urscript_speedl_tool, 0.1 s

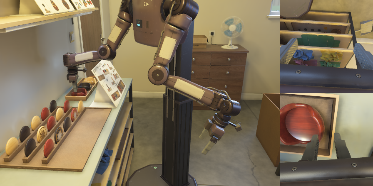R -475 608 1628, 1 100 7, 8 7 -99, 30. L 276 626 934, -45 89 6, -13 0 -99, 110. Base. Camera 696, -1 37 93, 100 2 0

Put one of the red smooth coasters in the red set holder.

speedl(in_tool([-0.001, 0.054, -0.019, 0.20, 0.02, -0.66]), a=5) # right
rq_move(94) # right
speedl(in_tool([0.000, 0.000, 0.000, 0.00, 0.00, 0.00]), a=5) # left
rq_move(0) # left
set_base([0.000, 0.000, 0.00])
